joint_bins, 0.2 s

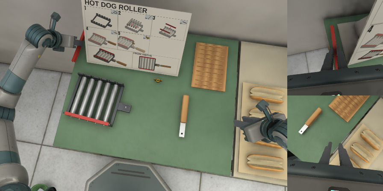R joints 97 92 -91 136 -91 74 15, 432 -416 999, 30 17 -94, 50 -87 0, 24. L joints 46 37 -32 97 -127 88 27, 727 279 902, 42 -23 -88, -14 -97 19, 12. Torso joints 702. Base. Camera 208 -88 1911, 29 4 -96, 13 -99 -1

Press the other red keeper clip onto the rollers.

128 128 128 128 128 128 128 49 126 142 133 134 151 130 100 0 128 128 128 128
